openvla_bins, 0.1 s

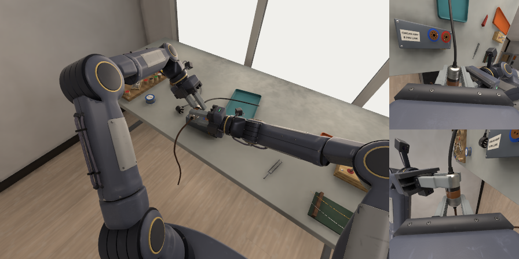R -3 -50 690, -87 -25 43, 13 71 70, 30. L 20 -85 719, 55 73 41, 68 -10 -72, 30. Camera 656, 0 -66 -75

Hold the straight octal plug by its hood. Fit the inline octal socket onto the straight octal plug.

128 128 128 128 128 128 0 128 128 128 121 122 127 0
